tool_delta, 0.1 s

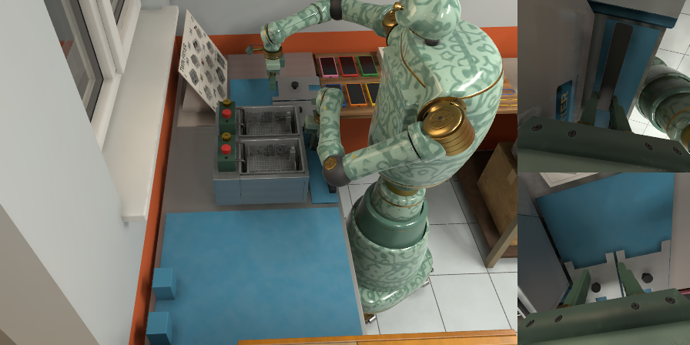R 41 1090 1426, 0 100 0, -4 0 100, 50. L 189 1169 1165, -15 99 0, 99 15 3, 21. Base. Camera 1226, -1 75 66, 100 1 0

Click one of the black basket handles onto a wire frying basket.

R500500500 L500499496500500500479 B500500500
